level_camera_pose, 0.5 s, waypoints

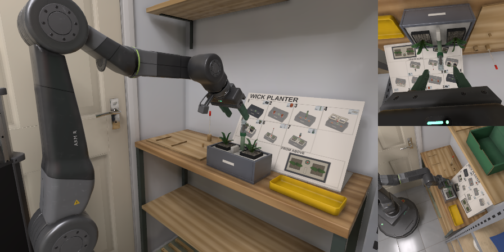R 167 145 761, 53 69 50, -68 0 73, 61. Base. Camera 357, 0 24 97, 100 -1 0
R542536440553569550432500573061 B500500500

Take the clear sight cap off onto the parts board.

R552551450553569549432500573038
